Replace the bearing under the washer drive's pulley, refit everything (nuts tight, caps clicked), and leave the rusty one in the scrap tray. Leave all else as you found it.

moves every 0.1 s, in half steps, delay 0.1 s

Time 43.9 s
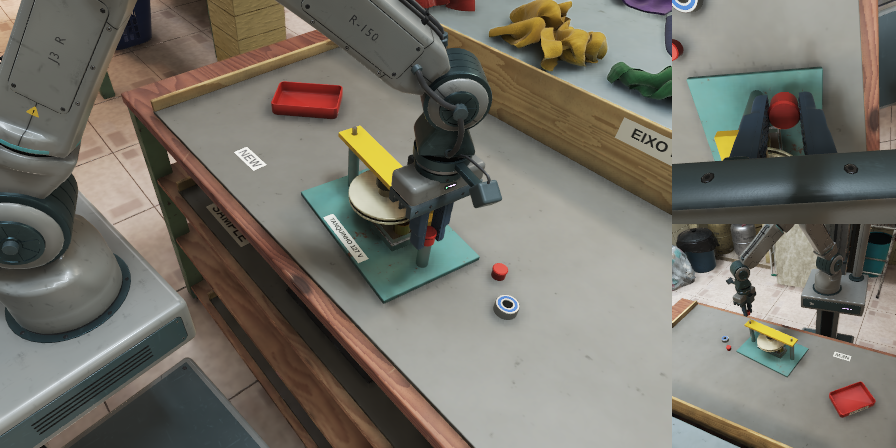C545 R536634370500600500412500452023e465526373

R488592453
R492596471
R496586487
R499568496
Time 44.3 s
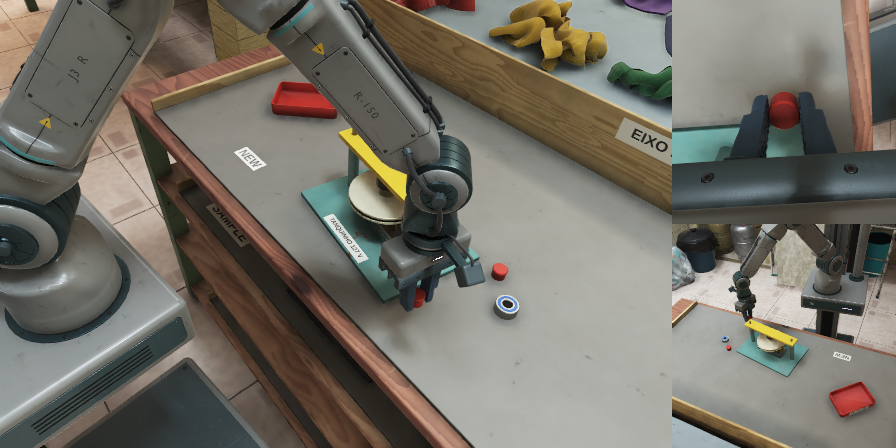C545 R533655362499600500412500452023e475533370

R500546500
R500528500
R498512501
hold
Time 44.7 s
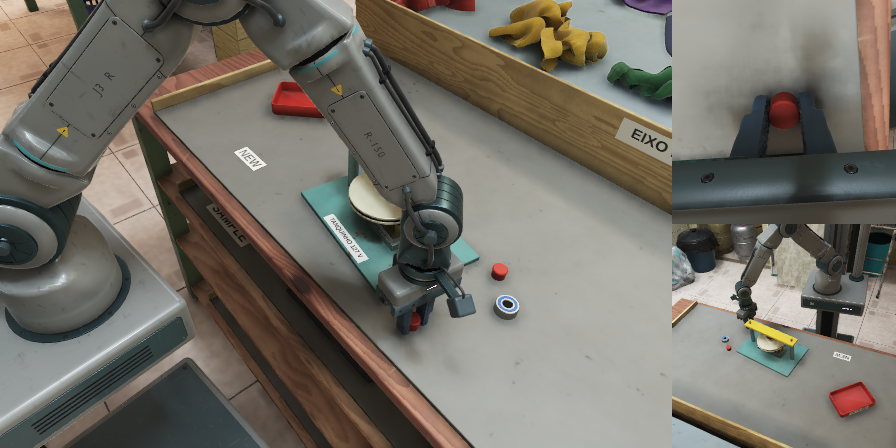C545 R533663361500600500412500452023e478536370

hold
R498504501500500500510
R498504501500500500508
hold
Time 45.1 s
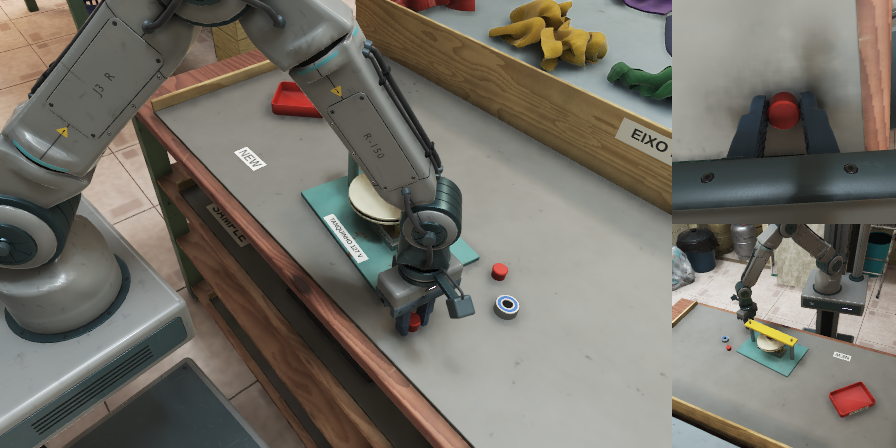C545 R533663362500600500412500452033e478536370

R502502501
R502492501
R502472501
R500444500
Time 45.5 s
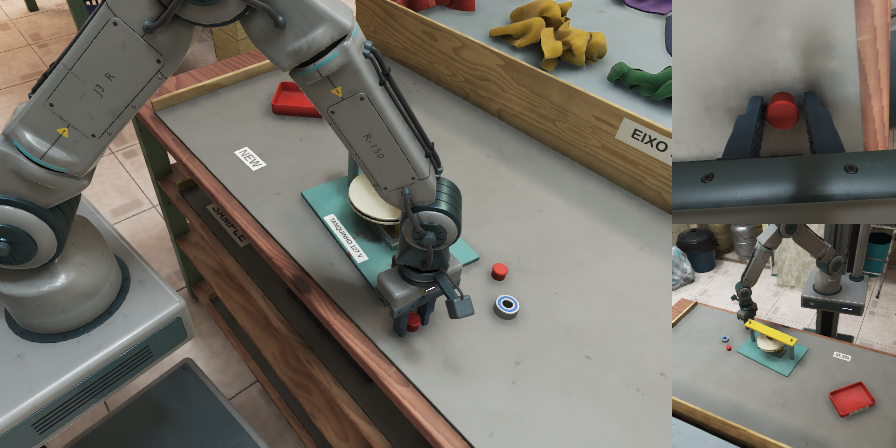C545 R533662362500600500412500452031e477535370

R498418501e455460495
R500404500
R500398500
R499404504
